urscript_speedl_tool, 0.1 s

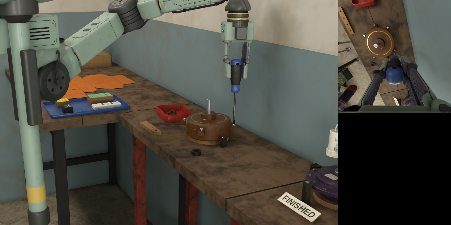R 198 264 1323, 0 100 -1, 99 0 14, 31. Base. Camera 1282, 0 28 96, 100 0 0

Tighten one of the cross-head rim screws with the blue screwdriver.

speedl(in_tool([0.000, 0.006, 0.004, 0.03, 0.01, 2.15]), a=5)
rq_move(209)
set_base([0.000, 0.000, 0.00])
